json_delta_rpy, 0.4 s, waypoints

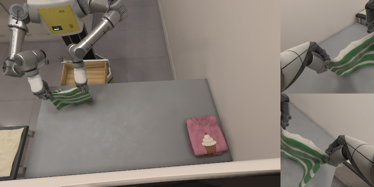R 691 -95 995, 2 6 -100, 100 1 2, 0, tips 18 46 133, 23 62 136, 6 61 136, -12 54 132. L 690 103 996, 2 -5 -100, -100 0 -2, 0, tips 18 -47 132, 25 -63 135, 7 -64 135, -11 -58 131. Base. Camera 1214 319 1844, -43 13 -89, 24 97 3

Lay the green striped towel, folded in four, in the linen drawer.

{"right": {"position": {"x": 1.5, "y": -1.6, "z": -1.1}, "rotation": {"roll": -0.1, "pitch": -0.1, "yaw": -0.2}, "thumb": {"thumb_x": 3.9, "thumb_y": 30.6, "thumb_z": -16.1}, "index": {"index_x": -1.4, "index_y": -23.3, "index_z": -10.2}, "middle": {"middle_x": 0.7, "middle_y": -10.8, "middle_z": -5.1}, "ring": {"ring_x": 0.0, "ring_y": -0.1, "ring_z": 0.0}}, "left": {"position": {"x": 1.5, "y": -1.4, "z": -0.8}, "rotation": {"roll": 0.1, "pitch": 0.1, "yaw": -0.1}, "thumb": {"thumb_x": 3.0, "thumb_y": -25.7, "thumb_z": -13.1}, "index": {"index_x": -2.8, "index_y": 18.9, "index_z": -8.1}, "middle": {"middle_x": -0.6, "middle_y": 10.9, "middle_z": -5.0}, "ring": {"ring_x": 0.0, "ring_y": 0.1, "ring_z": 0.0}}, "base": {"forward": -12.7, "left": 8.8, "turn_left": -0.6}}
